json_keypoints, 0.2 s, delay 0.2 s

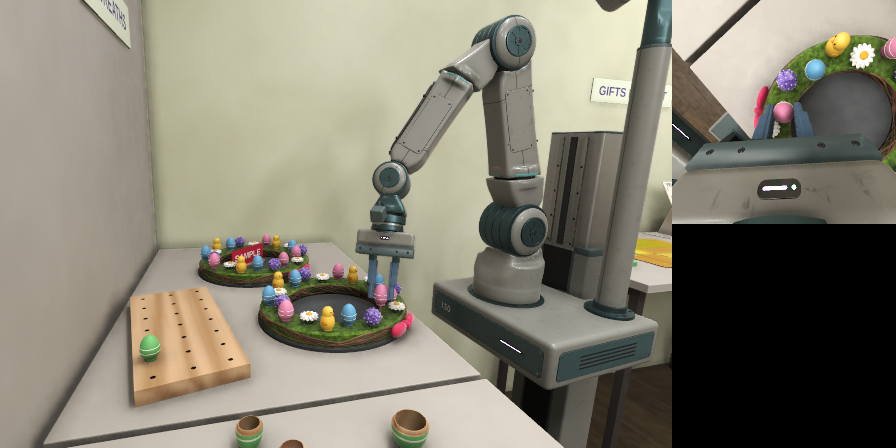R 398 14 83, 19 24 -95, 79 -61 0, 27. Base. Camera 753 641 358, -37 -91 -19, -93 37 3
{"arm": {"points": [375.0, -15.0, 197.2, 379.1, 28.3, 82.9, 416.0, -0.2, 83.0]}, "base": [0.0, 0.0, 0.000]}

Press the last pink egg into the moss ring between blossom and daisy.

{"arm": {"points": [375.1, -14.8, 184.8, 384.0, 24.8, 70.5, 411.3, 3.7, 70.6]}}
